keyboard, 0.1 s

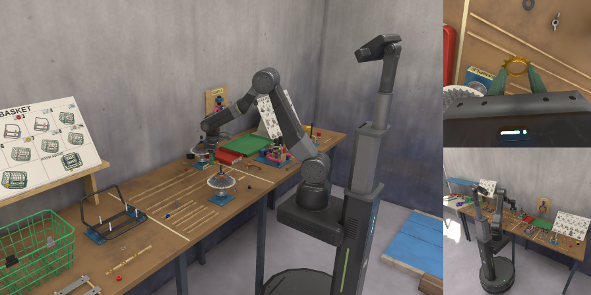R -58 717 1576, -4 100 5, -16 5 -99, 40. Base. Camera 812, 0 38 93, 100 1 0

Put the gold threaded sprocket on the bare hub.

> d3 r8 s11 q9 l1 x11
